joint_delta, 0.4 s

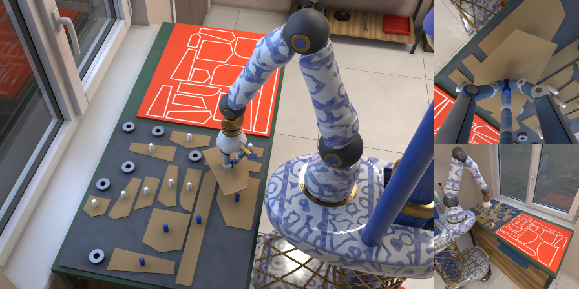R joints 19 19 8 138 -5 23 -30, 354 -60 95, 0 1 -100, 92 38 0, 9, tips 0 -13 146, 11 6 146, -11 6 146. Torso joints 520. Base. Camera 220 767 1233, 13 -61 -78, -98 -21 0

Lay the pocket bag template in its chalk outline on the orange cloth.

R708570525370459565190491t500515492i481489487m519489487 B500500500
